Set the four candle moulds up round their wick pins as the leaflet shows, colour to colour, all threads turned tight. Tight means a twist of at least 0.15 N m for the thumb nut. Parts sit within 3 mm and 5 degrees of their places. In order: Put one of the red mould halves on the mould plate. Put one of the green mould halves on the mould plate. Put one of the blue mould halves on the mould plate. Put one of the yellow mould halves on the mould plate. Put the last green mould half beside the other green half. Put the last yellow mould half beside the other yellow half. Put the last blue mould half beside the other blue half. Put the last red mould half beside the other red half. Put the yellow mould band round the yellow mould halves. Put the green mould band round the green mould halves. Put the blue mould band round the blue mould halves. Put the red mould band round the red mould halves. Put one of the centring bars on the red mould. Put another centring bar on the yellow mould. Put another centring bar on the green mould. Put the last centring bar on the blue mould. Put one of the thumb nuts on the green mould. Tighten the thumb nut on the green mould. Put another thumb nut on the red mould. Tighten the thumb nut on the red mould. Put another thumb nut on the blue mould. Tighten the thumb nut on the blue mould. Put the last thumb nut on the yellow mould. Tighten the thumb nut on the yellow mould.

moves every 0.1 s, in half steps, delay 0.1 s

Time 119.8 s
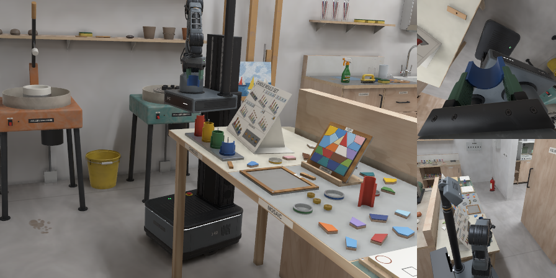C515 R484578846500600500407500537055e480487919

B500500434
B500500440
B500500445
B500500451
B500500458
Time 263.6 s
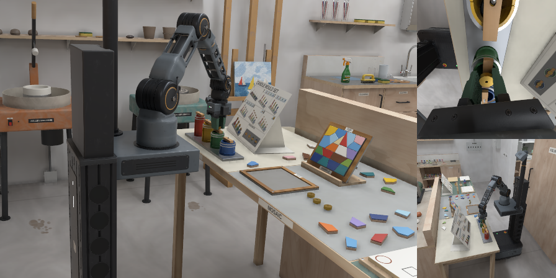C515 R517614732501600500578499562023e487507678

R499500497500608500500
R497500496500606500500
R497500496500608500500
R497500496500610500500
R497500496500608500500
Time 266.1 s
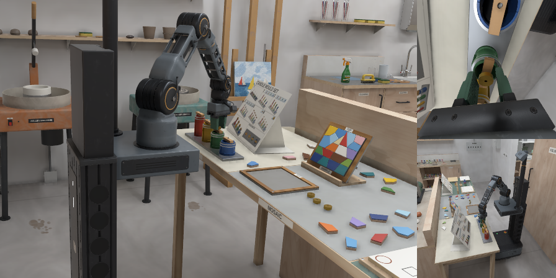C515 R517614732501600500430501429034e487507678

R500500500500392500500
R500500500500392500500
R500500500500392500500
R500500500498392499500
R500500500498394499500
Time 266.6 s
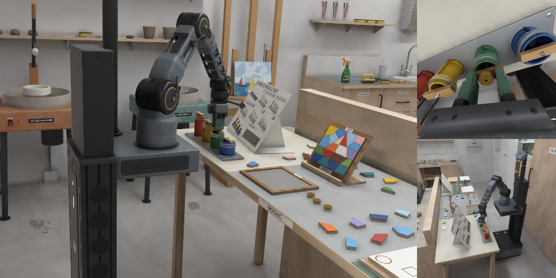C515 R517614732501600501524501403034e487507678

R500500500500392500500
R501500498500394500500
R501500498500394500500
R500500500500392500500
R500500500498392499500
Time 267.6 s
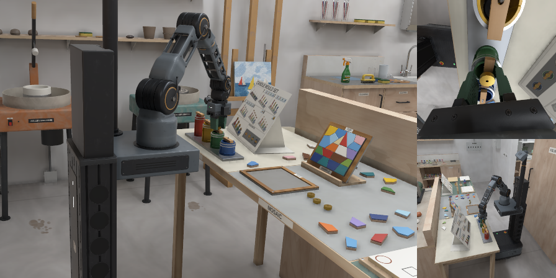C515 R517614732501600501567499574034e487507678

R500500500498394499500
R500500500498392499500
R500500500500394500466
R500500500500392500500
R501500498500400500500
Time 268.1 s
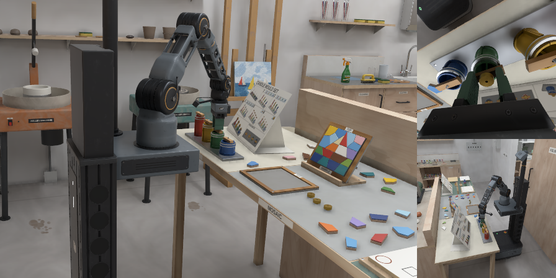C515 R517614732501600501472500596034e487507678

R500500500500438500500
hold
hold
R500500500500500500500
hold
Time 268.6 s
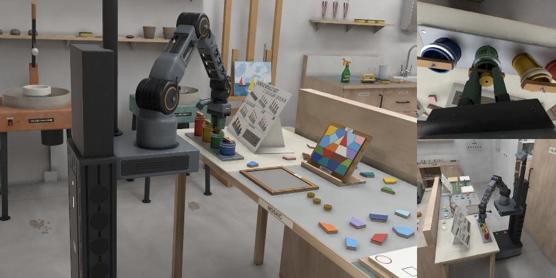C515 R517614732501600501430500572023e487507678

hold
R500500500500546500500
R500500500500592500500
R500500500500606500500
R500500500500608500500
R501500498500608500500
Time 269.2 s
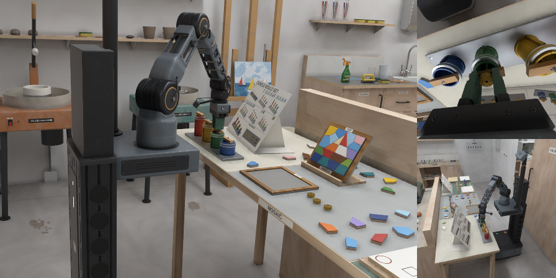C515 R517614732501600500478500597023e486507678

R501500498502608501500
R501500498502608501500
R499500497500608500500
R499500497500608500500
R499500497500606500500
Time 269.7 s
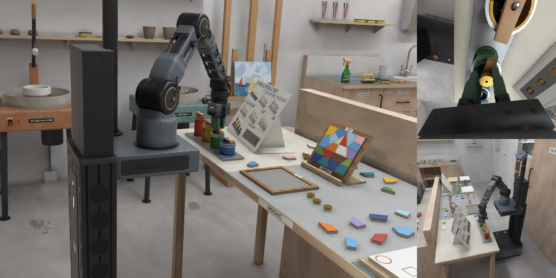C515 R517614732501600500572499569023e487507678

R499500497500606500500
R499500497500606500500
R497500496500606500500
R497500496501608498500
R497500496500610500500
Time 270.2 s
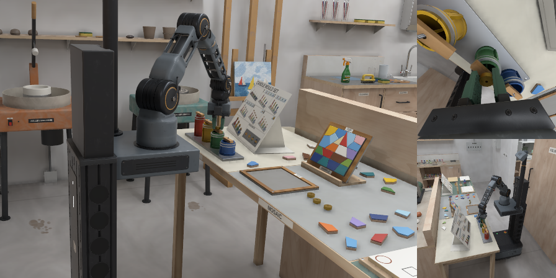C515 R518614733501600501597499475023e487507678

R497500496500608500500
R497500496500608500500
R497500496500602500500
R496500498500578500500
R496498498500550500500
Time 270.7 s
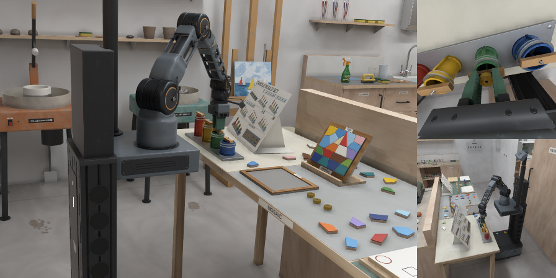C515 R518614732501600501529500404023e487507678

R500500500500500500500
hold
hold
hold
hold
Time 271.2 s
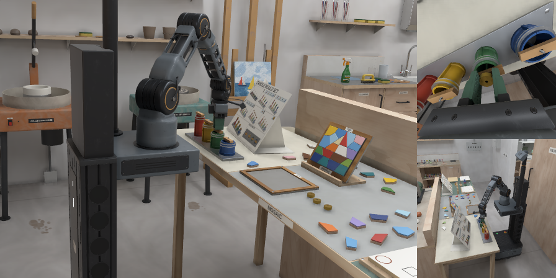C515 R518614732501600500517500401023e487507678

R498500499500502500500
R498500499500514500500
R498500499500528500500
R498500499500536500500
R498500499500538500500
R500500500500538500500
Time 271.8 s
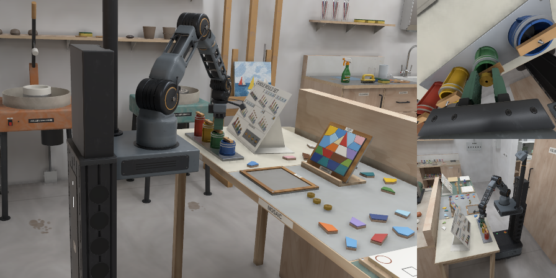C515 R518614732501600500497500400023e487507678

R500500500500536500500
R500500500500524500500
hold
hold
R499500502500502500513
hold
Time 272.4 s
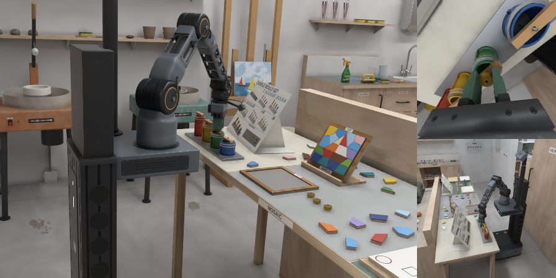C515 R518614732501600500477501403023e487507678

hold
hold
hold
hold
R500496500
R500482500
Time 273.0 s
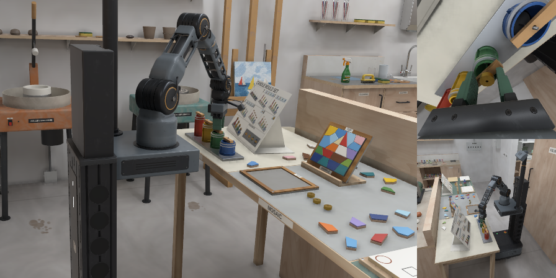C515 R518614732501600500476501403036e487507678

R501470498
R512474482
R524484459498496499505
R541488436500482500500
R552490419500468500500
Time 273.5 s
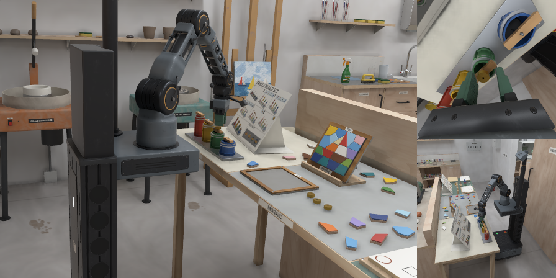C515 R520609728501600500477500403036e486504673

R558492408500458500500
R559496402499452502500
R562498397499448502500
R563500400500448500500
R562504401500446500500
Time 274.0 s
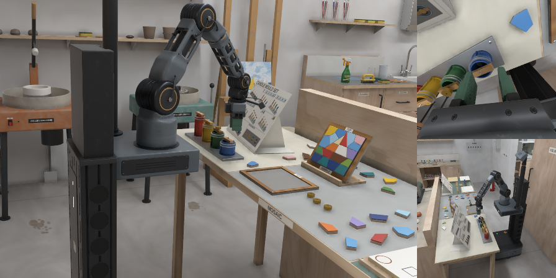C515 R536607702500600500518500402041e492499660

R561508399500444500500
R559512398500442500500
R560516396498440499500
R559522398498440499500
R558526400500440500500
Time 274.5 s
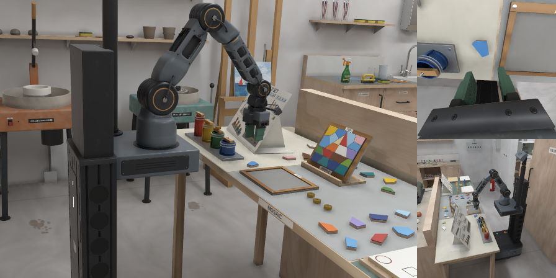C515 R553609674500600501566501425041e500499649

R560528400501440498500
R562530401501440498500
R562530401498440499500
R563530402498442499500
R563528402499444497500
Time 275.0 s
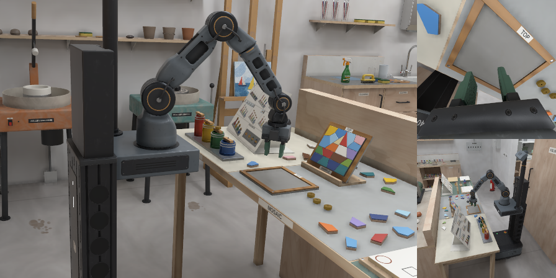C515 R569617647500600501596501472041e512505638

R565528403501446498500
R567528404500448500500
R566528406498452499500
R560528414499458497500
R550526427499464497500
